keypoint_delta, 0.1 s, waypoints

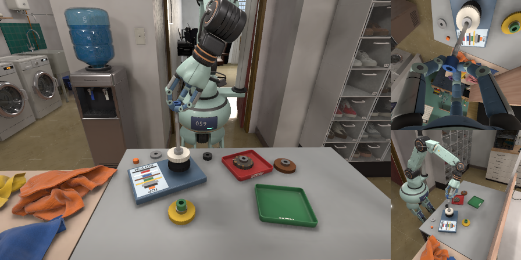R -56 208 552, -49 86 14, -21 4 -98, 16, tips 0 -30 151, 6 6 145, -7 7 146. Base. Camera 480, 0 46 89, 100 0 0

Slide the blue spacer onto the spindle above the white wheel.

R502509498494498490500498519t500515495i497493497m504492496 B500500500
